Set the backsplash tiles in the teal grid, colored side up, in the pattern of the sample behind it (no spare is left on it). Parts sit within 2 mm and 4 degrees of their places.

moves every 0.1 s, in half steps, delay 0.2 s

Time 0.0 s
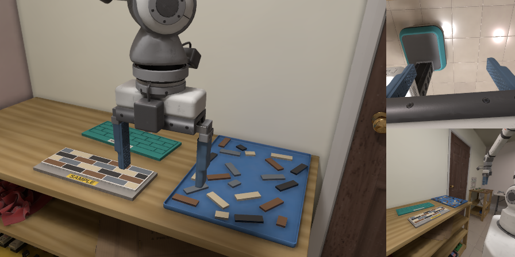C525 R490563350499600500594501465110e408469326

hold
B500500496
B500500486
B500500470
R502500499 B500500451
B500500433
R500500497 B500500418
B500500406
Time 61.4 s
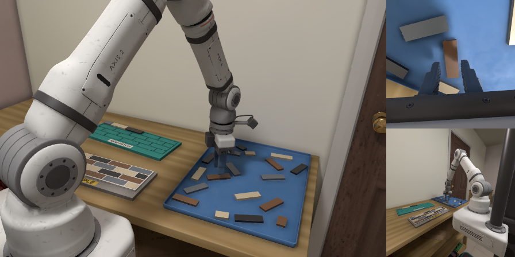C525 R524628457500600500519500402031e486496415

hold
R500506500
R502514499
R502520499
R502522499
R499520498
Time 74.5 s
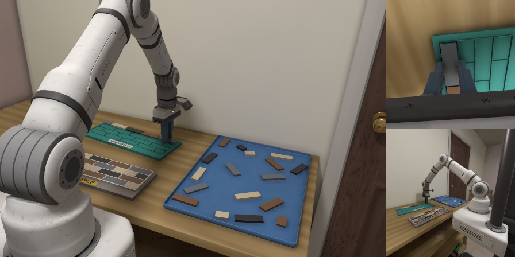C525 R481632512500600500450500414021e462513444

hold
hold
hold
R500490500
R502480499500498500500
R512476496500496500500
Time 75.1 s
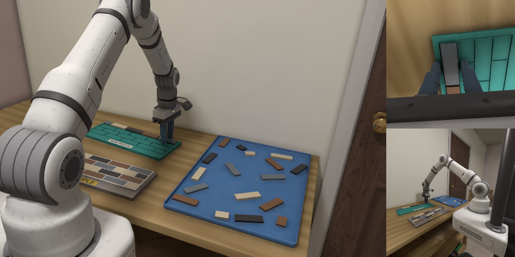C525 R481632512500600500450500414031e462513444

R524480493500492500500
R544482489500488500500
R562482484500484500500
R583486479500482500500
R595490475500482500500
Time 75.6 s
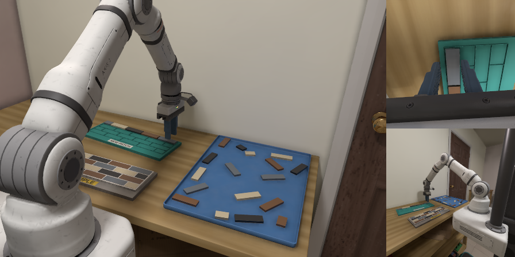C525 R486627511500600500455500411031e464510442

R604494474500482500500
R605496473500482500500
R607498472500482500500
R607502472499482498500
R608504473499484498500
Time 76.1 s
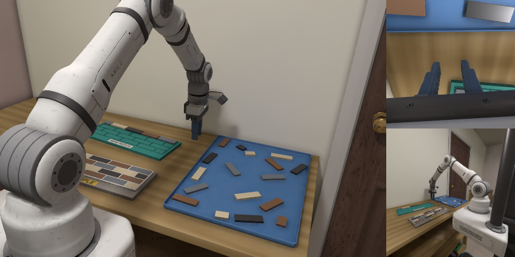C525 R510624505500600500469500405031e477512438

R608506473500484500500
R605508473500482500500
R598508473499482498500
R584508478499482498500
R568508482500484500500
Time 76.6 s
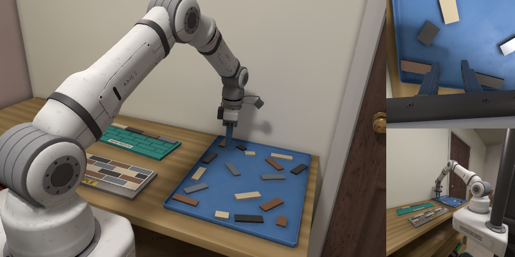C525 R538626499499600500485500401031e492519434

R548506488502486499500
R529504492502490499500
R512502496
R504500499
hold
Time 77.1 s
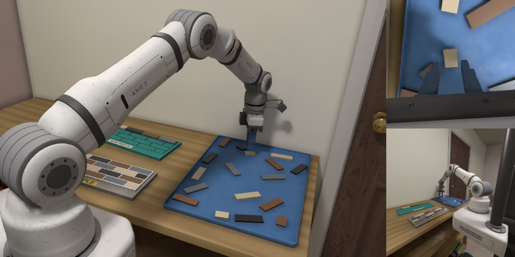C525 R554627495500600500498500400031e500526432

hold
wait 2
R500506500
R500514500
R500520500
R500522500
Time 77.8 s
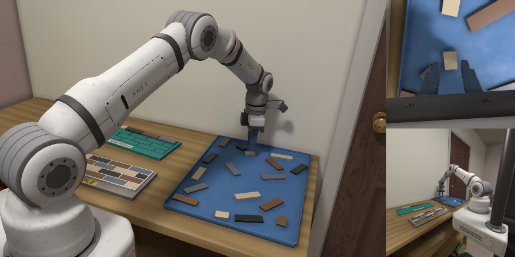C525 R554628495500600500498500400031e500527432

R497520500
R500516500
R500508500
hold
hold
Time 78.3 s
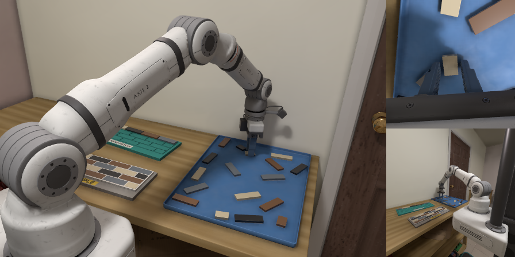C525 R554633495500600500498500400031e501529433

R500500500500500500469
hold
hold
hold
hold
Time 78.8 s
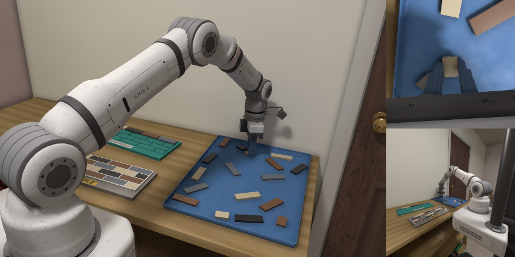C525 R554633495500600500498500400022e501530434

hold
R499488498
R497476500
R492468503500490500500
R482468505500480500500
R465472510499470498500
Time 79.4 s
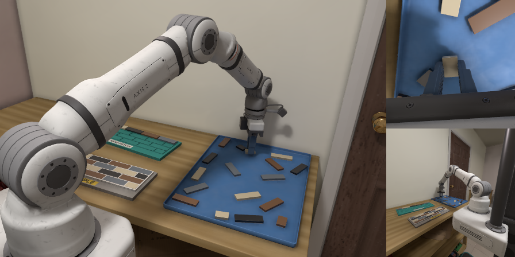C525 R554630495500600500499500400021e501528433

R451474514499464498500
R438480519498460501500
R429486520498458501500
R421492523500458500500
R417494524500460500500
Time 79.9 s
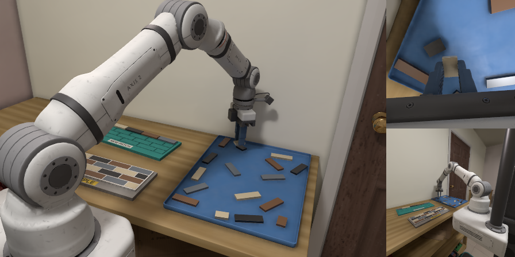C525 R543624498500600500528500404021e494521434

R417498524501460502500
R419500524501460502500
R419500524500460500500
R418498526500460500500
R417500524498458501500
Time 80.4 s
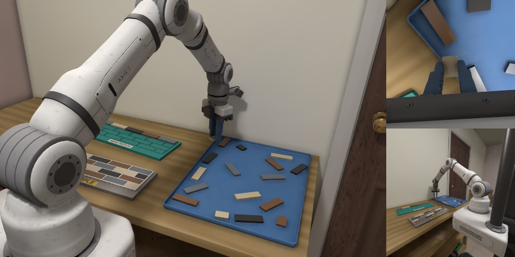C525 R522624504500600500561500420021e484515436

R417498524498458501500
R417498524500460500500
R418498526500460500500
R418500523500460500500
R418500523501460502500
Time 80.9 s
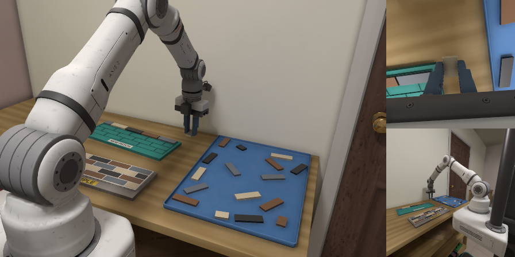C525 R500623510500600500585500448021e473512440

R418500523501460502500
R419500524500460500500
R418500526500458500500
R418498526500458500500
R417498524500460500500
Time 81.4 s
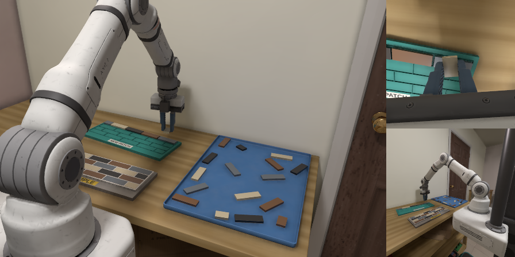C525 R479624516500600500598500481021e462511443

R417500524500460500500
R418500526500460500500
R419500524500460500500
R418500523501460502500
R417500524501458502500
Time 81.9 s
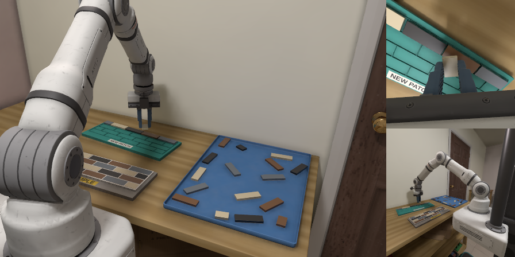C525 R458624522500600500598500518021e451512446

R419500524500458500500
R419500524500460500500
R417504524500460500500
R417506524500460500500
R421510523500460500500
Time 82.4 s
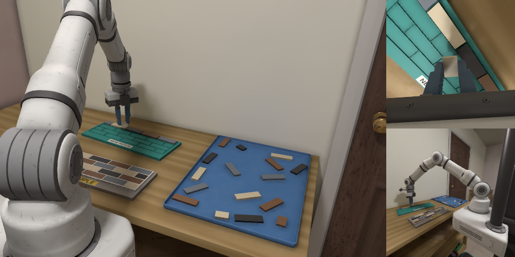C525 R437624528500600500586500552021e440516449

R426512523501460502500
R435512519500460500500
R445512516500460500500
R464510511500466500500
R480506507501476502500
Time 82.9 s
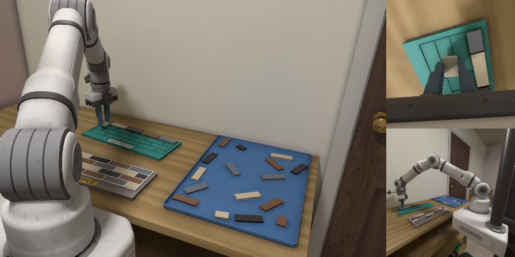C525 R418626534500600500561500579021e429523453

R492502503501488502500
R496500501500496500500
hold
hold
R502504499
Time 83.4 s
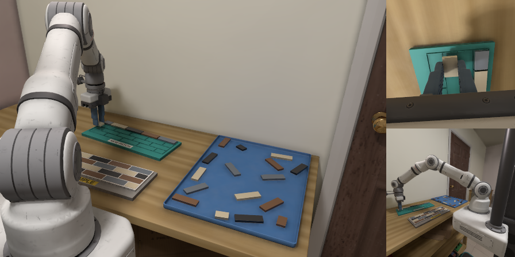C525 R414628535500600500549500587021e427526454

R502508499
R502512499
R500514500
R500514500
R500510500
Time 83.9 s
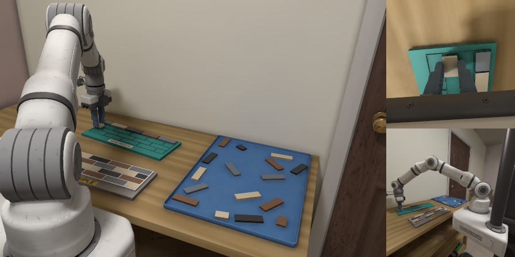C525 R414630535500600500549500587021e427526454

hold
R499502498500500500510
hold
hold
hold
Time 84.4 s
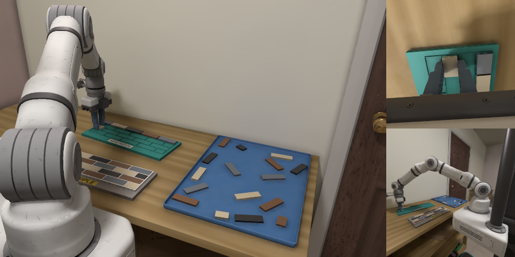C525 R414632535500600500549500587022e426528455

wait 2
R500488500
R502478499
R511474495500504500500
R522476487500508500500
R542478476500512500500
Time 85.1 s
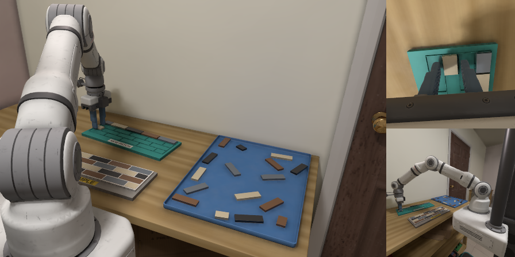C525 R414630535500600500549500587031e426527454

R559480466500514500500
R580484457500514500500
R589488450500514500500
R598492444500516500500
R601494442500516500500
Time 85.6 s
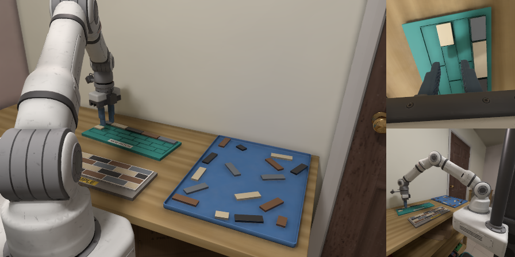C525 R426625528500600500558500582031e433517450

R602498444499516498500
R602500444499516498500
R601500442500516500500
R601498442500514500500
R601498442499514498500
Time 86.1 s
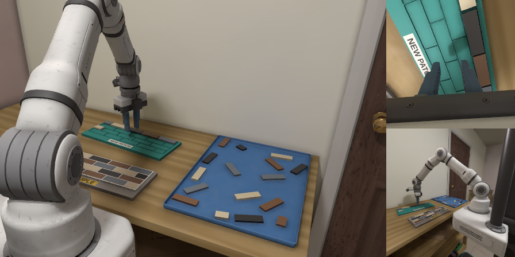C525 R452624514500600500569500573031e446506442

R602500444499516498500
R602500444500516500500
R602500444500516500500
R601500442499514498500
R601498442499514498500
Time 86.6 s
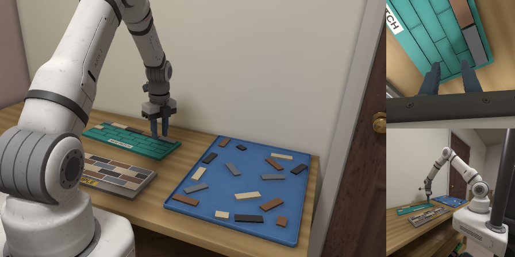C525 R478624500500600501578500563031e460501435

R601498442500516500500
R602500444500516500500
R602504444499516498500
R599508443499514498500
R598510444500514500500
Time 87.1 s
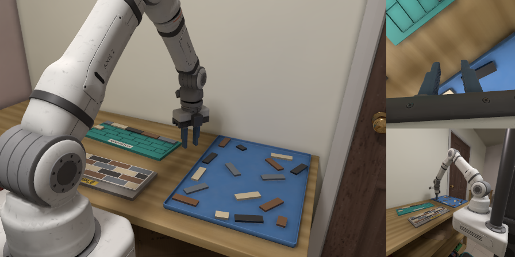C525 R504624486500600501586500552031e474499427

R593512448500516500500
R581510456499516498500
R567510463499514498500
R545508474500512500500
R527506483500510500500
